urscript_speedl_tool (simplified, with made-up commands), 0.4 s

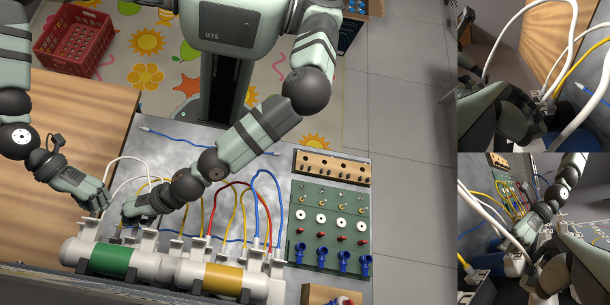R -210 708 163, 15 85 -50, 95 -26 -16, 1, tips 15 28 91, 16 48 92, 6 36 62, -8 34 55. L -140 794 151, -15 88 -45, 98 9 -17, 0, tips 15 -29 91, 16 -47 92, 6 -36 62, -9 -34 55. Base. Camera 956, 9 91 40, 100 -10 0

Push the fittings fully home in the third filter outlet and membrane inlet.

right: speedl(in_tool([-0.006, -0.001, 0.001, 0.00, 0.00, 0.00]), a=5)
right: rq_move(255)
right: set_thumb([0.000, 0.013, -0.002])
right: set_index([0.003, -0.013, -0.003])
right: set_middle([0.000, 0.000, 0.000])
right: set_ring([0.000, 0.000, 0.000])
left: speedl(in_tool([-0.004, -0.001, 0.001, 0.00, 0.00, 0.00]), a=5)
left: rq_move(253)
left: set_thumb([0.001, -0.008, -0.001])
left: set_index([0.001, 0.008, -0.002])
left: set_middle([0.000, 0.000, 0.000])
left: set_ring([0.000, 0.000, 0.000])
set_base([0.000, 0.000, 0.000])
